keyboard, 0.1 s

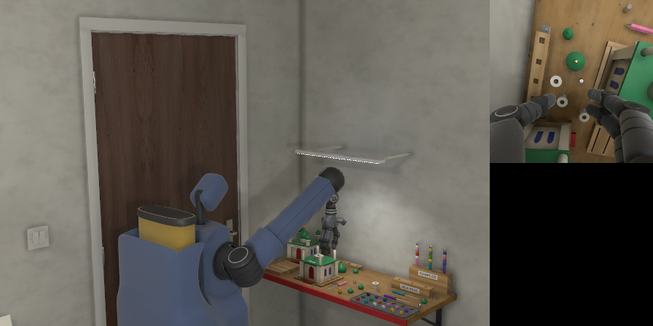R 428 934 3058, -1 100 -1, -60 -2 -80, 54, tips 0 -39 176, 15 37 178, -15 38 178. Base. Camera 1049, 0 16 99, 100 1 0

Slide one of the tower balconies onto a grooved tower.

> a4 f12 w11 x1
